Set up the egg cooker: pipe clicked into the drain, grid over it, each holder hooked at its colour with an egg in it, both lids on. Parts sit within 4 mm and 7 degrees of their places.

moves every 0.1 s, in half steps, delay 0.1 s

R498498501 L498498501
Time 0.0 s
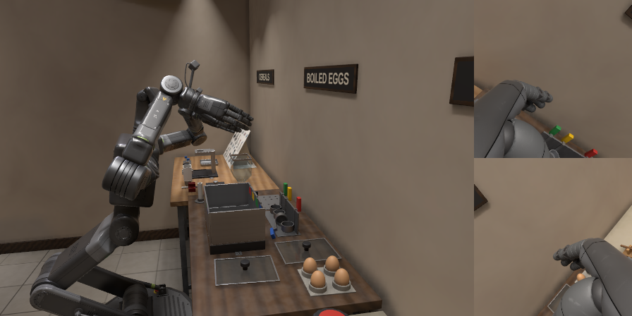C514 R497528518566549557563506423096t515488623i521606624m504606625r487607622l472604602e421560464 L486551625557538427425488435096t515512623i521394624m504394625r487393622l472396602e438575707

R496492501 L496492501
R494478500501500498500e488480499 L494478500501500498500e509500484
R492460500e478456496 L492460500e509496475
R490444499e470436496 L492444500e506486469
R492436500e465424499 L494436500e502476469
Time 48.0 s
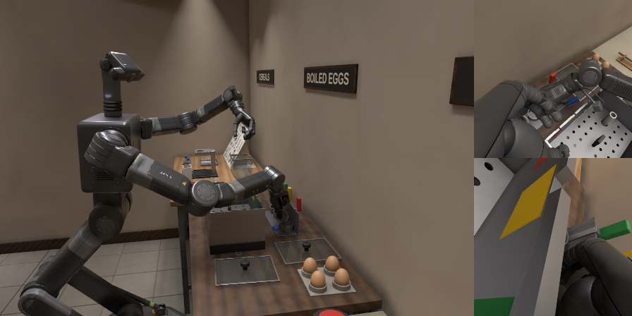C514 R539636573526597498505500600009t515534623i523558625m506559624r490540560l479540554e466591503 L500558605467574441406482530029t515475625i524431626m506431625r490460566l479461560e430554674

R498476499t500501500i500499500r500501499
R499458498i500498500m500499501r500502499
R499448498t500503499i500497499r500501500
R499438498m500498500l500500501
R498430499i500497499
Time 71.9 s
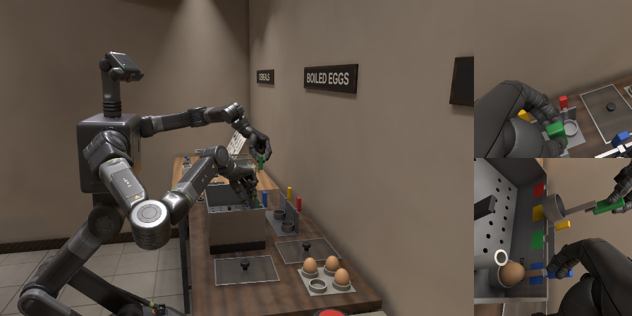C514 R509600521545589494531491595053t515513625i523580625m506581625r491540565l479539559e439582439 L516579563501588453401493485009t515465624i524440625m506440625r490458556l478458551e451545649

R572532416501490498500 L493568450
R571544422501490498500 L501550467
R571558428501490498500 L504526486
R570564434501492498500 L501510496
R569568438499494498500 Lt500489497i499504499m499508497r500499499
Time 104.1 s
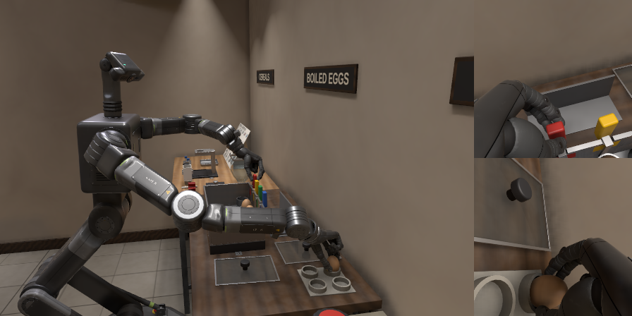C514 R568639486542589484552490585036t515521624i524573626m506571625r490540562l479540556e461587469 L513602587506589455403494475009t515465625i524441625m506440625r490457556l478458551e438555667

Rr500500497l500500498 L496500501501500496500
Rt501511499l500500498
Rt501511498r500501497l500501498
Ri499493499l500501498
Rr500501498
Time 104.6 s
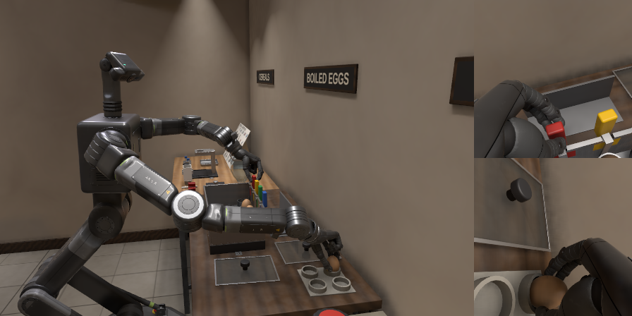C514 R569639486542589484552490585036t515521624i524572626m506571625r490541558l479541552e461587469 L512602587508589455403496475009t515465625i524441625m506440625r490457556l478458551e438555667

Rt502512498
Rm500495499r499501498l500501499
hold
Rr499501499
Ri499492498r500501499
Rm499495498
hold
R498496499
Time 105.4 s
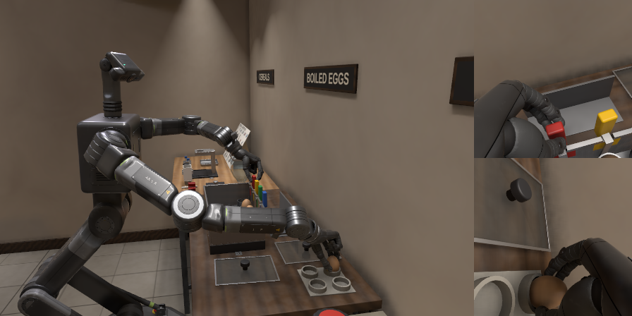C514 R569639486542589484552490585035t515521624i524571625m506570625r490543556l478542551e461587469 L512602587508589455403496475009t515465625i524441625m506440625r490457556l478458551e438555667

Rt501514498
hold
hold
hold
hold
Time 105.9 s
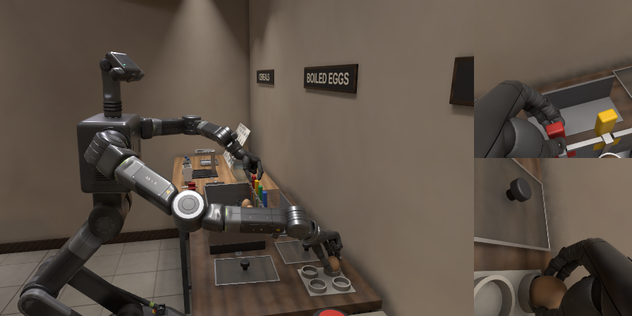C514 R569639486542589484552490585035t515521625i524571625m506570625r490543556l478542551e461587469 L512602587508589455403496475009t515465625i524441625m506440625r490457556l478458551e438555667

R498478501 Lt501493498i499503499m500503499
R495456503 Lt500499500i500501500m500501500
R483434510 Lt500501500i500499500m500499500
R464426519 L496498499t500502500i500498500m500498500
R437426533e461494429 L496482499t500502500i500498500m500497500e502484499
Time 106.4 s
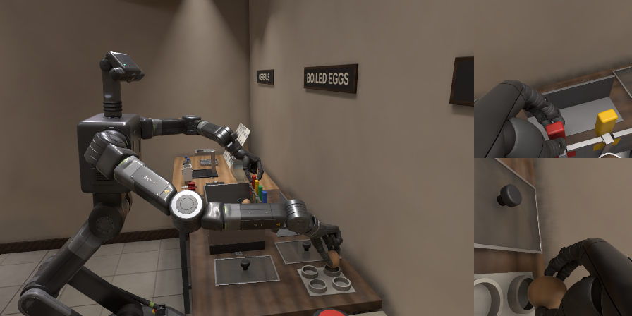C514 R567631487543589484552490585035t515521625i524571625m506570625r490543556l478542551e458586463 L512602587508589455403496475012t515466625i524440626m506439625r490457556l478458551e438555667

R416430544500496500500 L496460501t500503500i500497500m500497500
R403436553500486500500 L494438507502502499500t500507500i500494500m500494500r500501504l500501503
R398440555500478500500 L485430517505506497500t500502500i500499500m500499500
R400442556499470502500 L470428535510512494500t500506499i500495499m500495500r500502507l501502506
R402444556499468502500 L451434557517518490500t501509499i500491499m500491500l500501504
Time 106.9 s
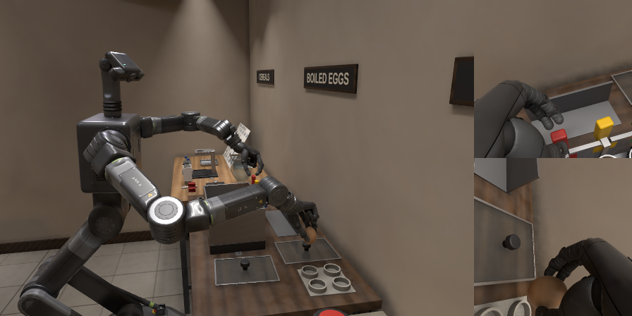C514 R547616498544589487544491589035t515521625i524571625m506570625r490543556l478542551e447584447 L511592589508590457403498477022t514472625i524435626m506434625r490458559l478459553e435548670

R404444557502464501500 L437446574522524489500t500515500i500485500m500485500r500500503l500500503
R403444559502462501500 L429452580524526488500t500516500i500483500m500484500r500500502l500500502e414474560
R403440559502458501500 L426456584524528488500m500490500r500500502e401478560
R409438560500458500500 L426460584525526486500e397482553
R417438561500456500500 L429464580522524489500r500500502l500500501e396494547
